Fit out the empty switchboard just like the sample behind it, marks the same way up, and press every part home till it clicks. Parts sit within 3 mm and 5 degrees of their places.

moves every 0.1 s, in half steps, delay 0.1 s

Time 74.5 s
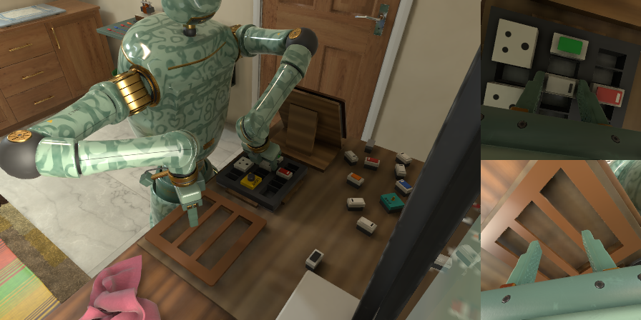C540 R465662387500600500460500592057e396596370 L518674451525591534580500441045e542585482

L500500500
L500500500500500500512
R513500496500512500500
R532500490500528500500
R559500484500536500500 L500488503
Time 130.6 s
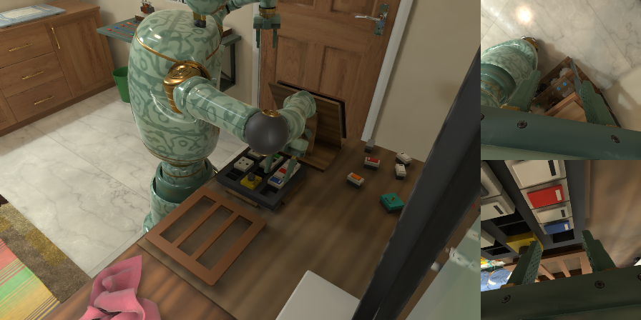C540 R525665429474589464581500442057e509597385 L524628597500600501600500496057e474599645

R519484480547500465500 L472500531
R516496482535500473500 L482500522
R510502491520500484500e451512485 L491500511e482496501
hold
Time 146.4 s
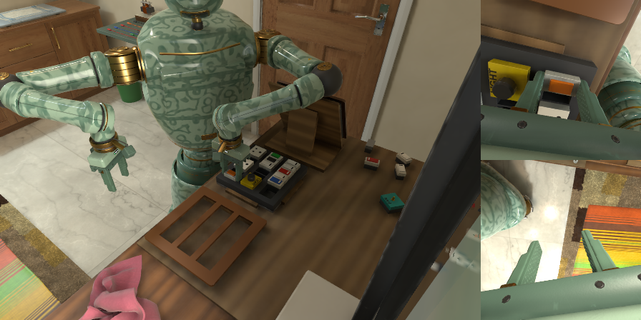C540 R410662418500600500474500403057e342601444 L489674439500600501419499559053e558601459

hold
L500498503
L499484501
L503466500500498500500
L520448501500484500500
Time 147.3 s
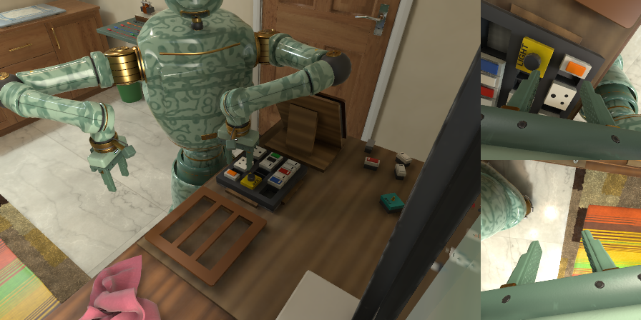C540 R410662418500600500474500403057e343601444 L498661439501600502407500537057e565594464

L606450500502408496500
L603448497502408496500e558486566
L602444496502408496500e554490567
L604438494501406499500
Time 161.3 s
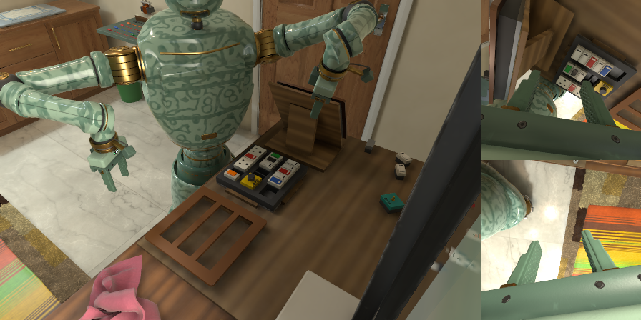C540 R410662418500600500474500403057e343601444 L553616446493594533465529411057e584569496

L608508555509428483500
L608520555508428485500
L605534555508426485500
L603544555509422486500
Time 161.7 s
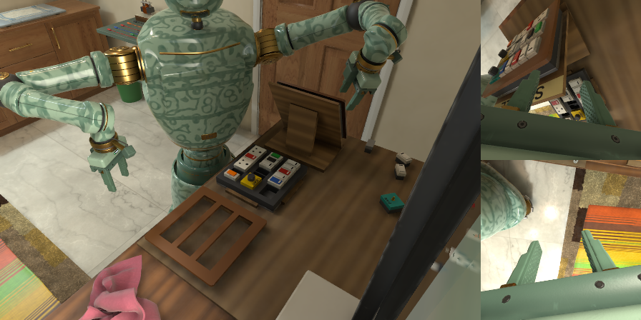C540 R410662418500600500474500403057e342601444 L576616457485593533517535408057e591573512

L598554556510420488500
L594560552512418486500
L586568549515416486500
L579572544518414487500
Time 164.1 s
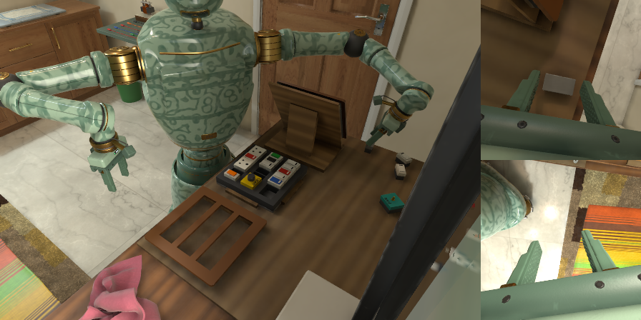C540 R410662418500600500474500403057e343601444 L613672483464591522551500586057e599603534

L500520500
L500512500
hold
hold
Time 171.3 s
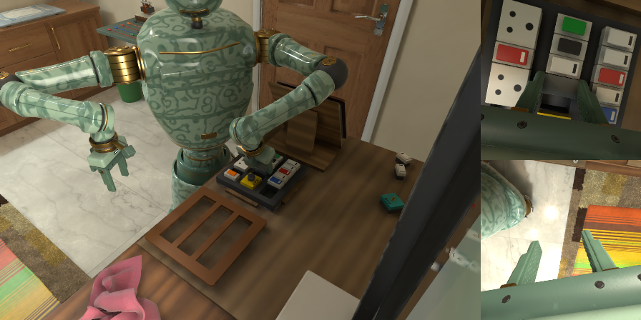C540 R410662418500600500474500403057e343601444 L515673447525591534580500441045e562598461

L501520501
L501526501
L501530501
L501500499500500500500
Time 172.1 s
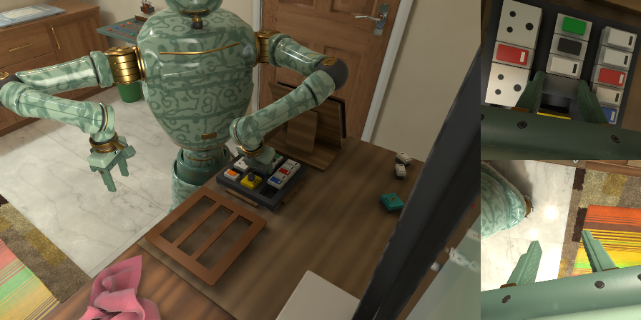C540 R410662418500600500474500403057e343601444 L515673447525591534581500441045e562598461

hold
L501502501500500503510
L501502501498500504500
hold
hold
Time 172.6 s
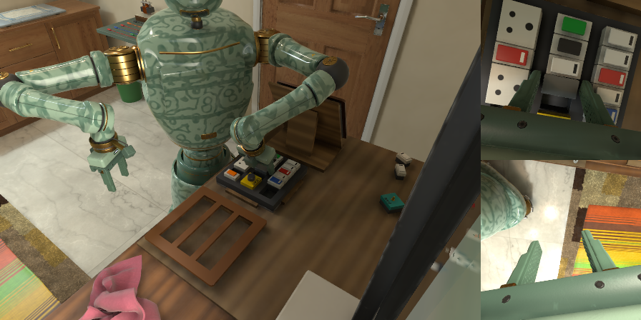C540 R410662418500600500474500403057e343601444 L515673447524591533580501441055e562598462

hold
L499494501
L500488503
L501482501
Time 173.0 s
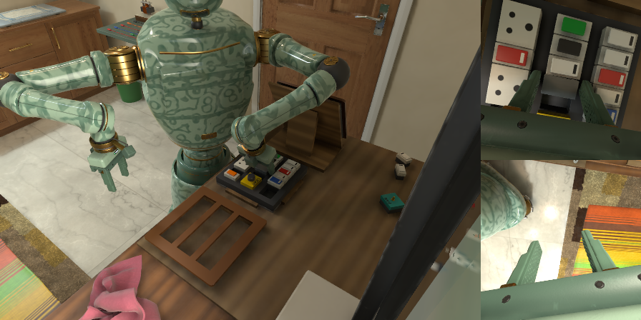C540 R410662418500600500474500403057e343601444 L515672447523591533580501441055e563598462

L501480501
L501484501
L503494506
L503498506
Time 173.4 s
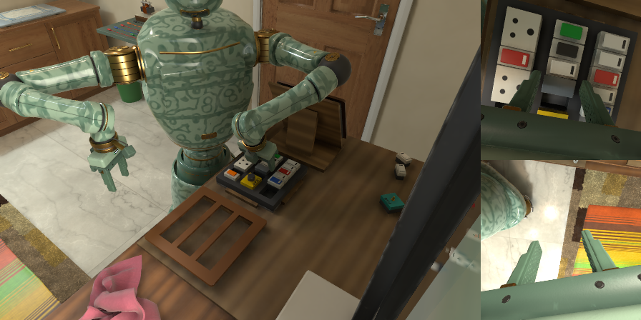C540 R410662418500600500474500403057e343601444 L515669447523591533580501441055e564596463

hold
hold
L500500500500502500460
hold
L500500500500500500500
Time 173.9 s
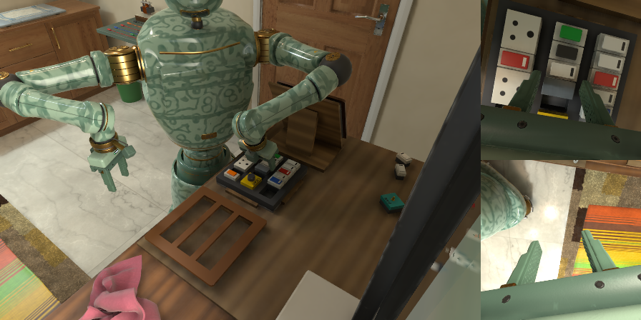C540 R410662418500600500474500403057e343601444 L516669447523591533580501440053e564596463

hold
L500500503
hold
L500502500
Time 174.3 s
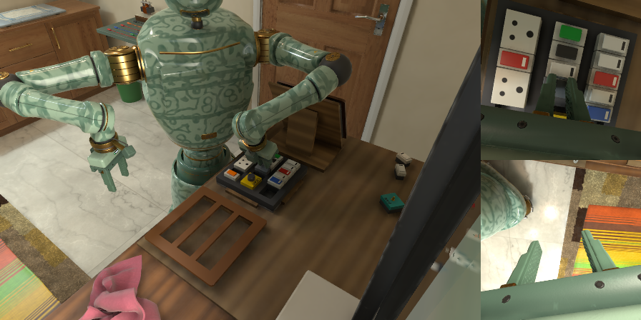C540 R410662418500600500474500403057e343601444 L516669448523591533580501440015e564596463

L500506500
L499508501
L500512503
L500516503
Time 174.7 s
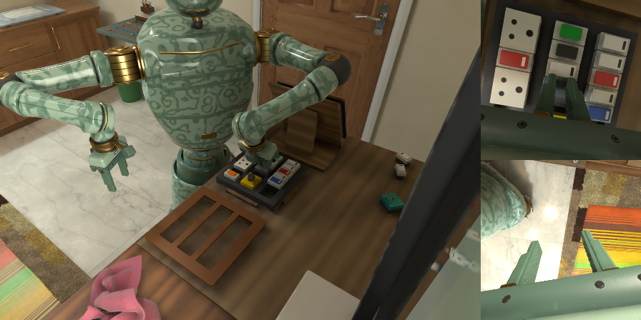C540 R410662418500600500474500403057e343601444 L516670447524591533580501440015e564596463

L500518503
L499520501
L500524503
L500500500
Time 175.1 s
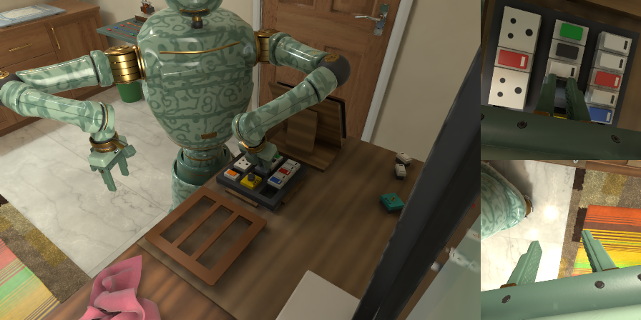C540 R410662418500600500474500403057e343600444 L516671447524591533580500440015e563597463

hold
hold
hold
hold
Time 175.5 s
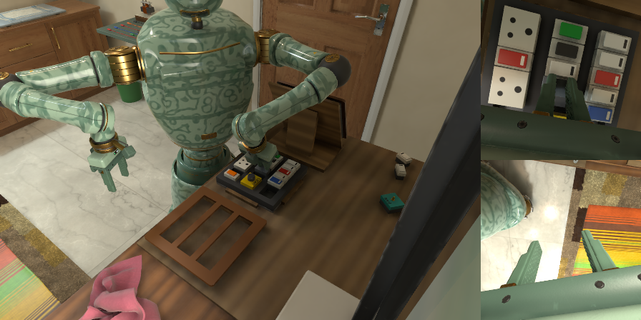C540 R410662418500600500474500403057e343601444 L516671447524591533580501440015e564596463

hold
L500488503
L501478504
L500480503
hold
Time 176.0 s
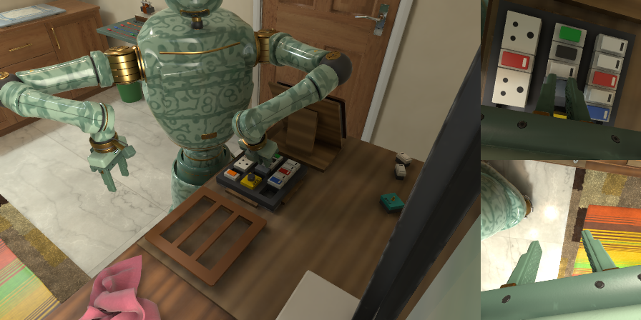C540 R410662418500600500474500403057e343601444 L516668448523591533580501440015e564595463

hold
hold
hold
L510496496497490497540
L522492491490476493540
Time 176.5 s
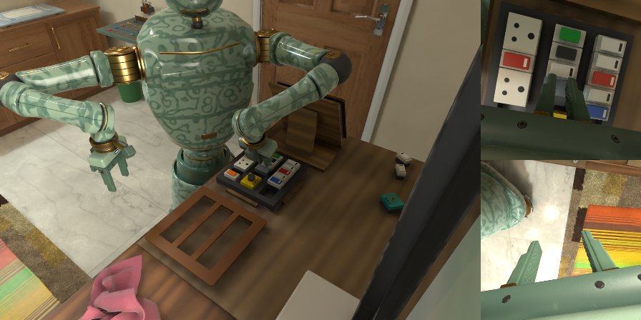C540 R410662418500600500474500403057e343601444 L516667448523591533581501441018e564594463

L536486486483458488525
L549482482479444486500
L562478476474430483500
L569478472471422483500
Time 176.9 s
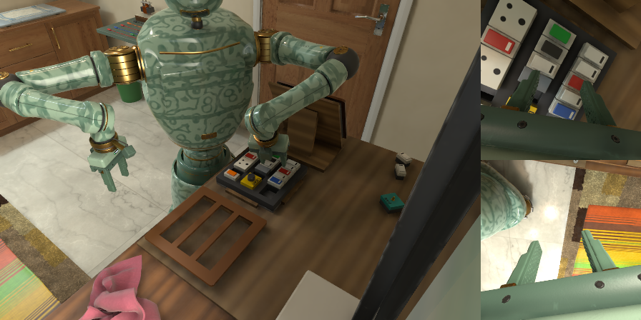C540 R410662418500600500474500403057e343601444 L524664444521593529595488472058e570593467

L570480473471418483500
L572484475472418485500
L570488473472416488500
L573490473472416488500
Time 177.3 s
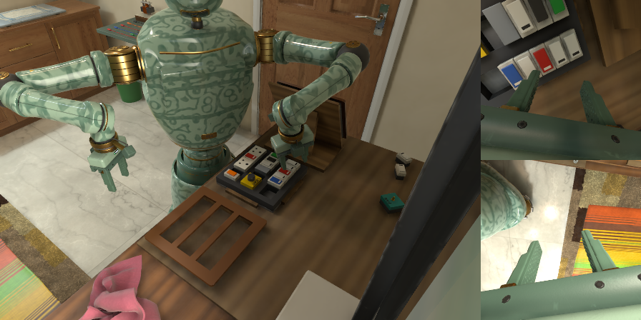C540 R410662418500600500474500403057e343601444 L539661438516597520591477534058e580593477

L573488473474414489500
L572486475475414493500
L570488473476414495500
L570492473476414495500
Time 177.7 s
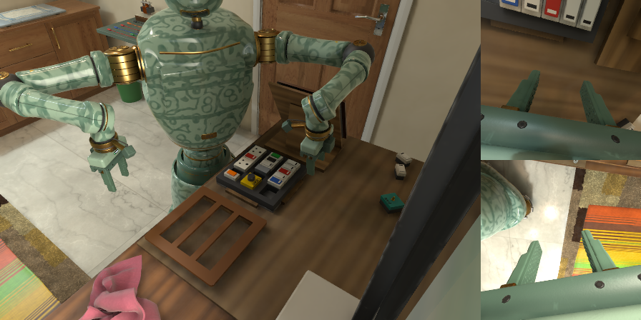C540 R410662418500600500474500403057e343601444 L555658432512599511550484585058e587596486

L569496472476414495500
L569498472476414498500
L568502473477414499500
L568506473477412499500
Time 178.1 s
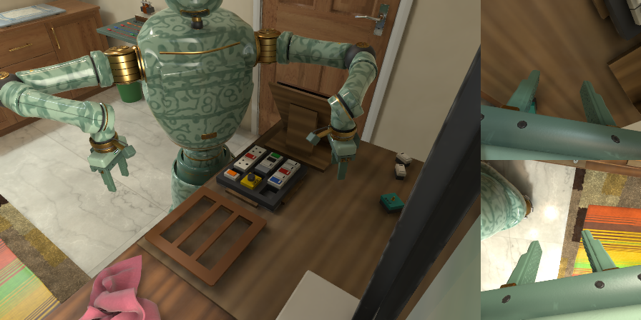C540 R410662418500600500474500403057e343601444 L570657425510600501489500599058e591599492

L568508473477414502500
L569508474477414505500
L572510477477414510500
L574510477477414513500
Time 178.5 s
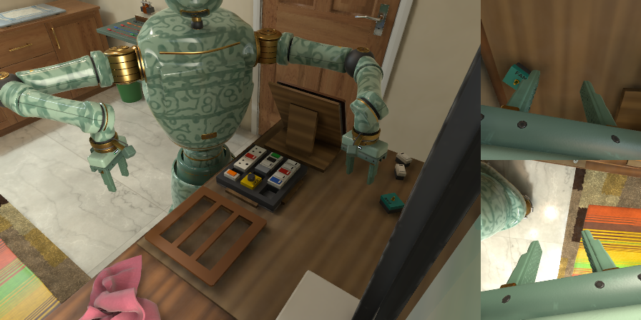C540 R410662418500600500474500403057e343601444 L584659419509599492431512572058e592605496

L576512479478414515500
L572512480478416515500
L567514481480422516500
L557516482481430515500
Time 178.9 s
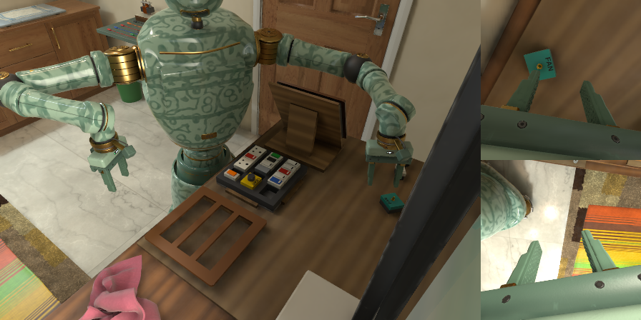C540 R410662418500600500474500403057e343601444 L600662415506598482402509516058e593610498

L544522486485444514500
L530526491490462509500
L517524495494480505500
L506520497497492500500
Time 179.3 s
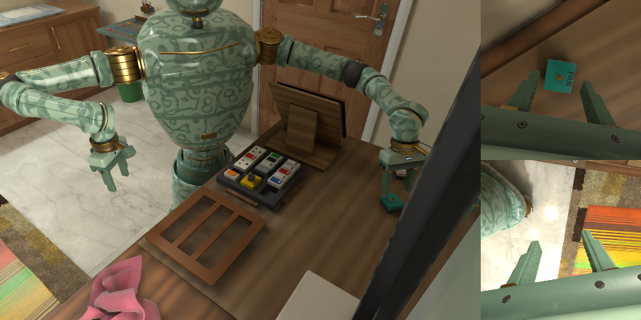C540 R410662418500600500474500403057e343601444 L609668413504597475402499479058e592615498

L500510500499498499500
hold
hold
hold
L496512498
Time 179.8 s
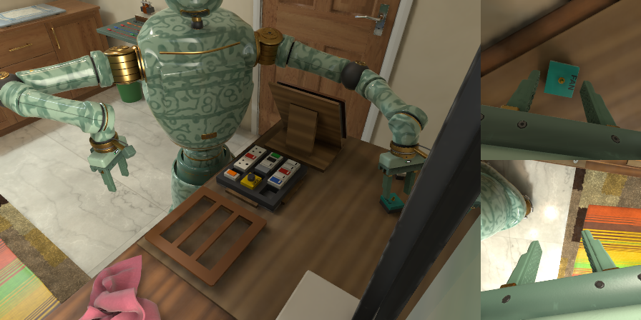C540 R410662418500600500474500403057e343601444 L609670412505597475403499477058e592616498

L493524498
L496530498
L499528501
L499520501
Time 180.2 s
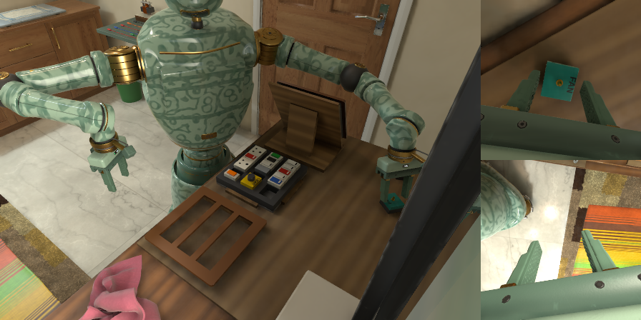C540 R410662418500600500474500403057e343601444 L608674412505597475403499477058e591618498

L500510500
L500504500
hold
hold
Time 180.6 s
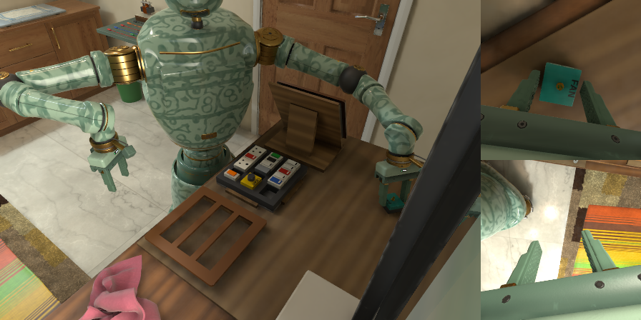C540 R410662418500600500474500403057e343601444 L608677412505597475403499477058e591620497

hold
L501498501500502500460
L501498501500502500460
L499498501500500500460
L499498501500500500490
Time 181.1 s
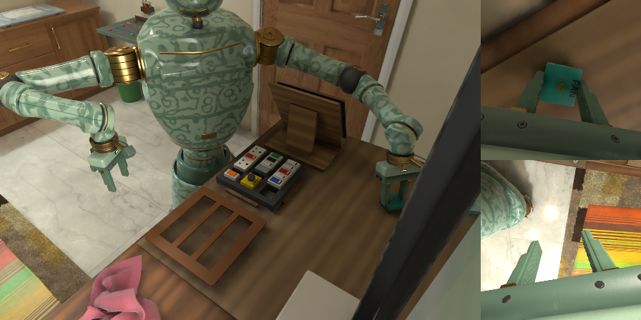C540 R410662418500600500474500403057e343601444 L608677412505597475402499478045e591620497

L500490500500500500490
L501472501500498500490
L499448501500510500500
L496426501500532500500
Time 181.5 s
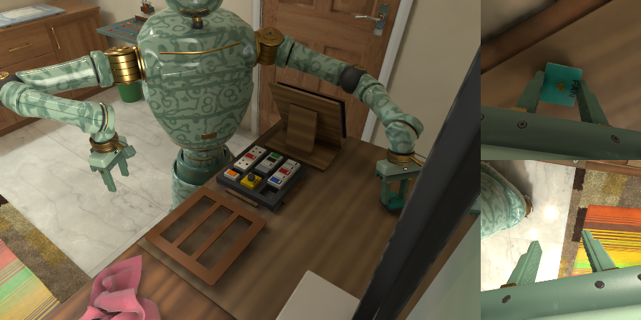C540 R410662418500600500474500403057e343601444 L608675412505597475403499477045e591619498

L483418502500558500500
L466418504500582500500
L449432506500596500500
L429450509501600501500
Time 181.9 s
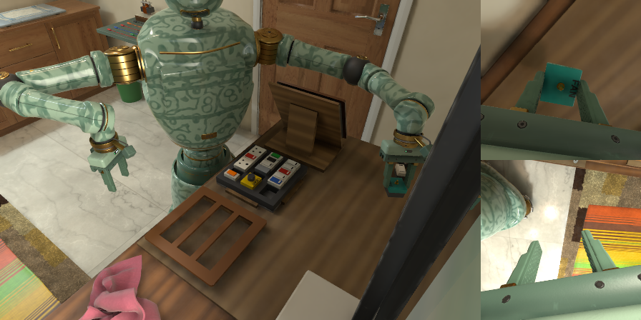C540 R410662418500600500474500403057e343601444 L605659412495596474401500517045e593611498

L416472509501600501500
L409486511500602500500
L408494512500602500500
L408500512503602500500
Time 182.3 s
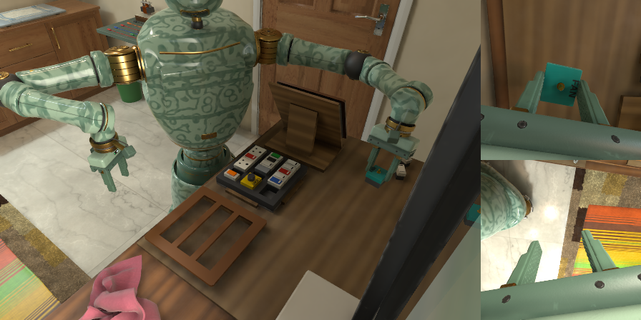C540 R410662418500600500474500403057e343601444 L589651414479596483438500579045e592606496

L406500513503602500500
L406500513501602501500
L410498512500600500500
L410498512500600500500
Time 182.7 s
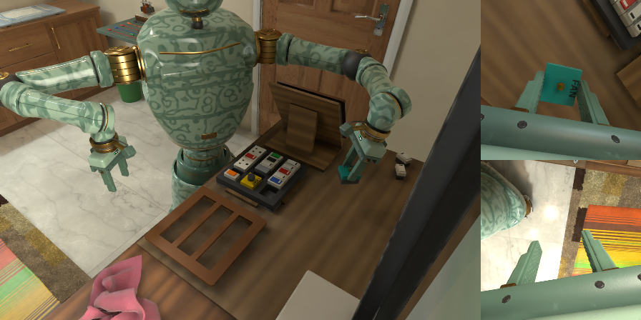C540 R410662418500600500474500403057e343601444 L569651417474596502508500600045e589603489

L410498512500600500500
L410498512501602501500
L415498511501600501500
L415500511500600500500
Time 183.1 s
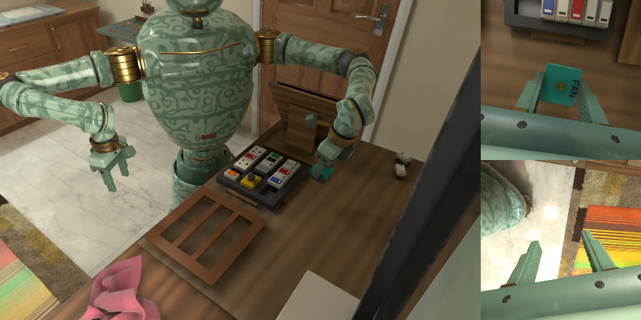C540 R410662418500600500474500403057e343601444 L550651419482596519574500568045e582599479

L412502511499600501500
L412502511500600500500
L416514509500596500500
L423530508500592500500
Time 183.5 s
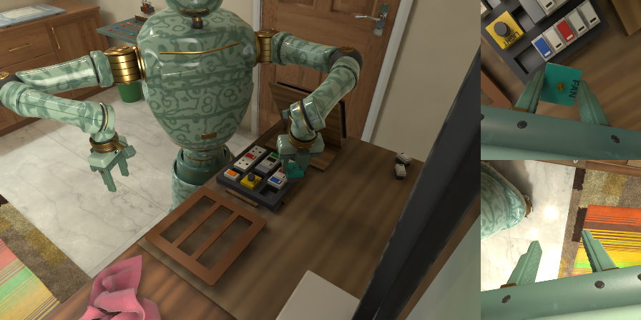C540 R410662418500600500474500403057e343601444 L532652422500596526600500500045e572594469

L439542507501578501500
L463548504500558503500
L484542501499534501500
L496532501499516501500
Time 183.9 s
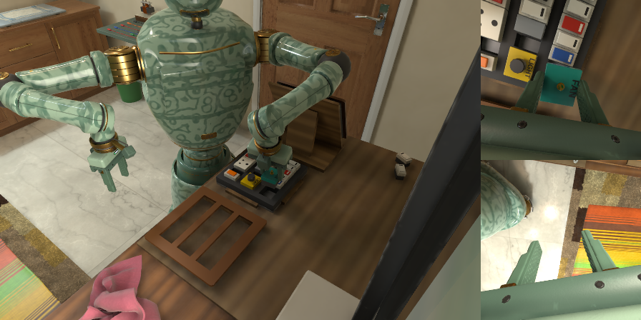C540 R410662418500600500474500403057e343601444 L519660423513596523584501446045e563594462

L499516501
hold
L500500500
hold
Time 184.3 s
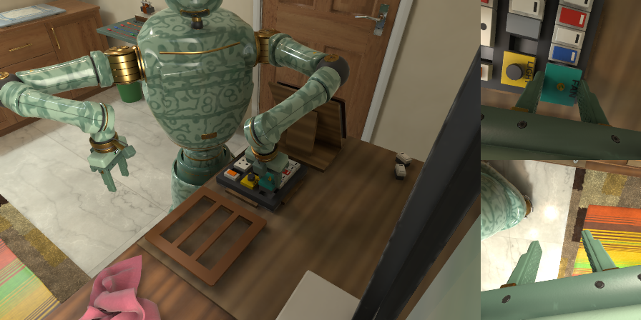C540 R410662418500600500474500403057e343601444 L518665423514597521580501440045e562597462

hold
L500500503501500499500
L501502504
L500506503500500497500
L500508503
L499510501
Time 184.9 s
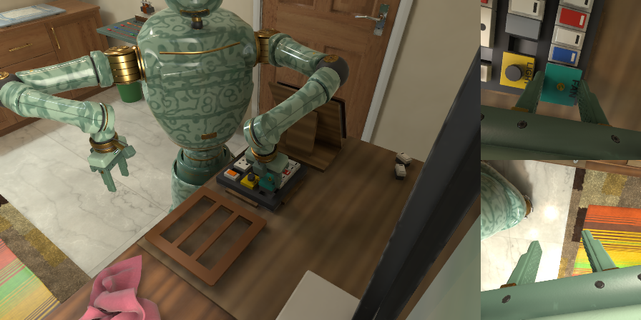C540 R410662418500600500474500403057e343601444 L518666423515596522580501440045e562597461

L500510500
L501510501
L501510501
L500510503
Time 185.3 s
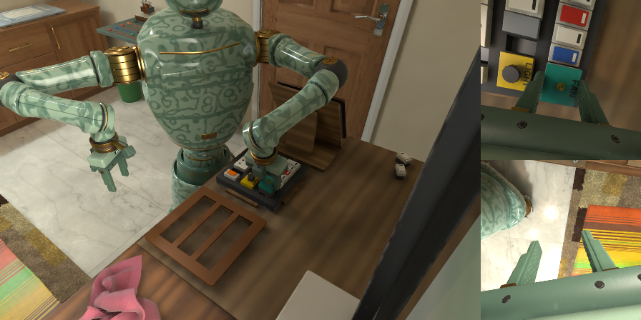C540 R410662418500600500474500403057e343601444 L518668423516596522580500441045e561598461

L499512501
L500512500
L501512501
L500510503
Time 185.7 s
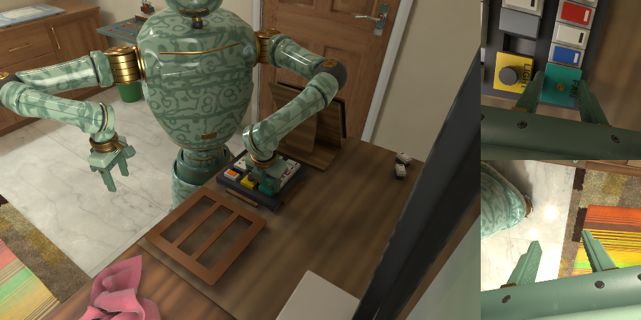C540 R410662418500600500474500403057e343601444 L518671423516596521580500440045e561600461

L500510503
L500510503
L501510501
L501510501
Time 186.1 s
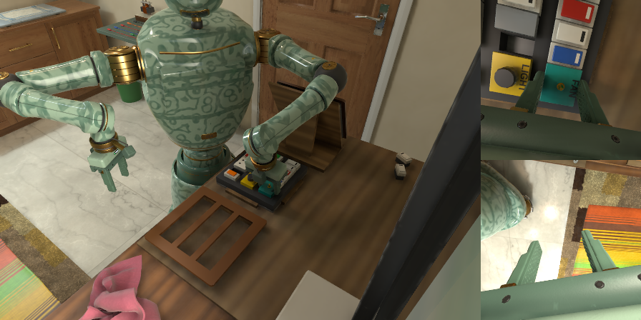C540 R410662418500600500474500403057e343601444 L518673424516596521580500440045e561602461

L500512503
L501516501
L501520501
L500524503
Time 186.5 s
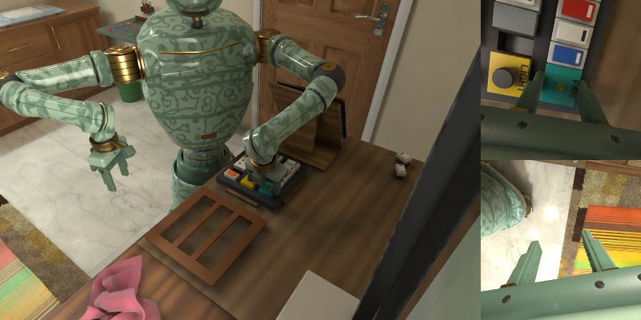C540 R410662418500600500474500403057e343601444 L518674423515596521580500441045e561602461

hold
L500500500500500500500
hold
hold
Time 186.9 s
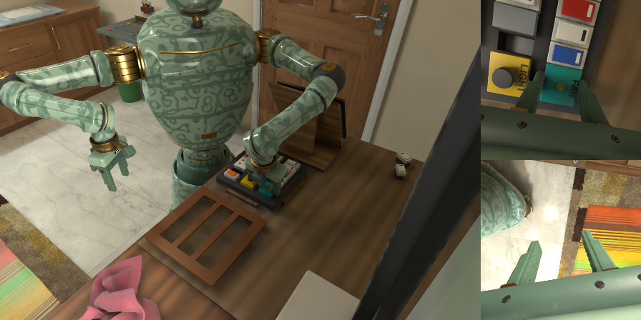C540 R410662418500600500474500403057e343601444 L518674423515597521580501441045e561602461

hold
hold
hold
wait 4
L500500500500500500512
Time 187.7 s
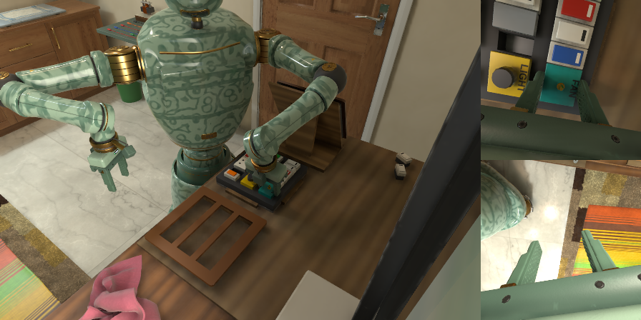C540 R410662418500600500474500403057e343601444 L518674423515597521580501441045e561602461

hold
hold
hold
L500496503
L500482503
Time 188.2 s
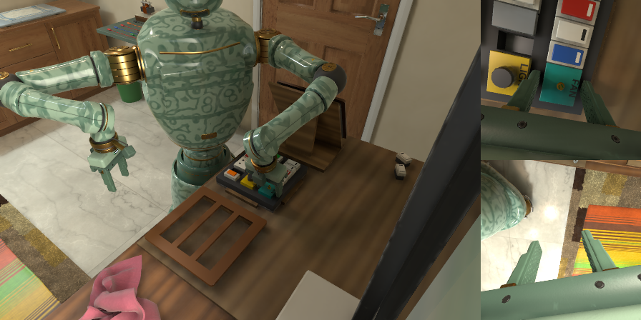C540 R410662418500600500474500403057e343601444 L518674423515596521580501441057e561602461

L503464503
L517444506500512500500
L536430510500524500500
L573442517500530500500
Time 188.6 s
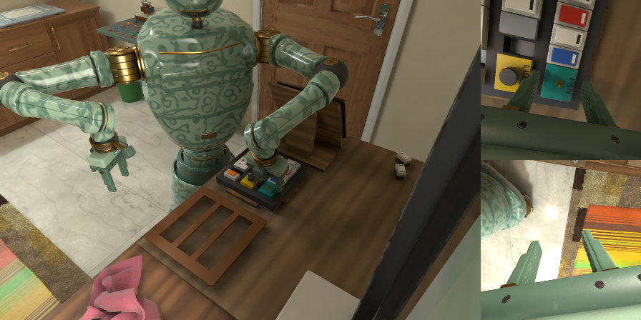C540 R410662418500600500474500403057e343601444 L519667424516597521578500438057e563597462

L605464525500530500500
L622484529500530500500
L625496532501532499500
L625500532501532499500
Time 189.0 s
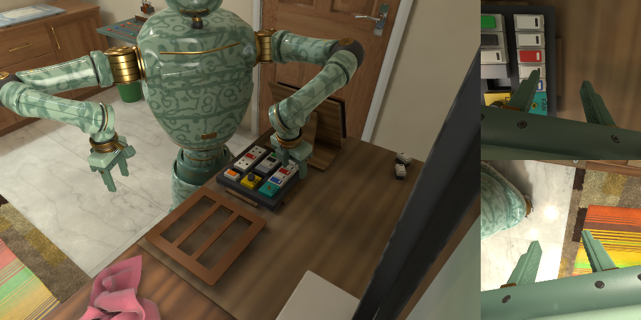C540 R410662418500600500474500403057e343601444 L539658428520597516563500422057e575589474

L626500530501532499500
L628500529501530499500
L628500529500530500500
L626500530500530500500
